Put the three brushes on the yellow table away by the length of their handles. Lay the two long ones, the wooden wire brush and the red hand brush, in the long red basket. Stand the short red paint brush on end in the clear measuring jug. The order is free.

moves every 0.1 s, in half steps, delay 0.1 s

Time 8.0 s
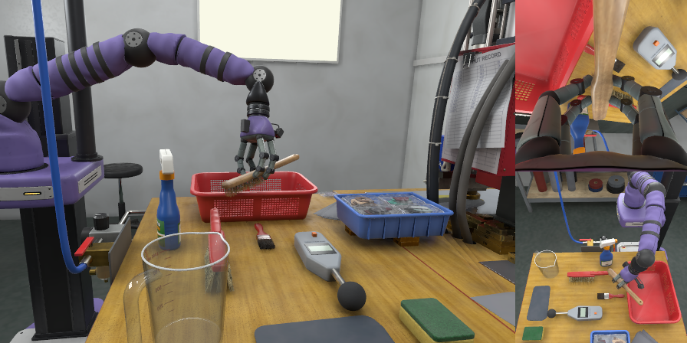C512 R499548474496594467564477427019t518482645i518517645m482519645r482479646e420470499

R475504593488554500500
R476506587490542501500
R477508576494526501500
R484508554498510500500
R490504531
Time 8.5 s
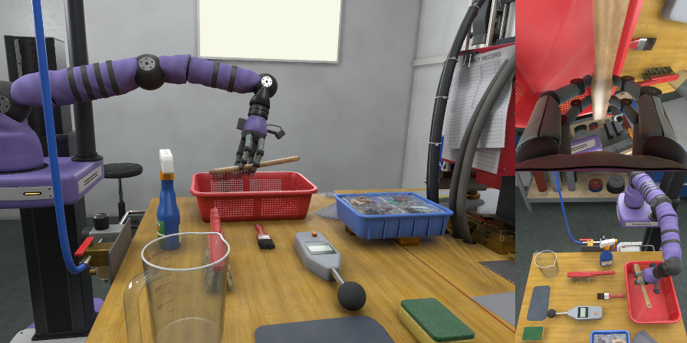C512 R492549499480591463527469409019t518482645i518517645m482519645r482479646e422484510

hold
R500500502
R500500500
hold
R500506500
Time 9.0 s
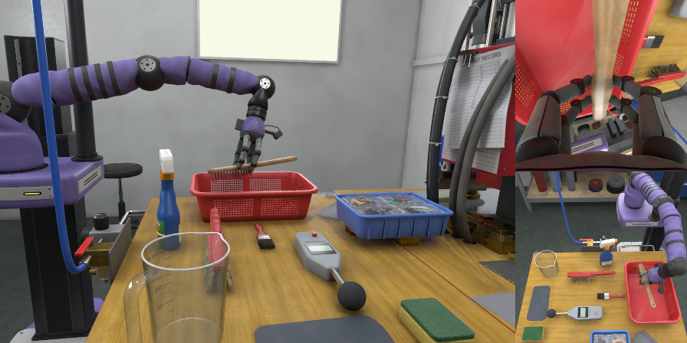C512 R491550503480591464526469409019t518482645i518517645m482519645r482479647e421484512

R500520500
R500538500500502502500
R500552500i500473488m500468485r500537479
R500566498
R500572500
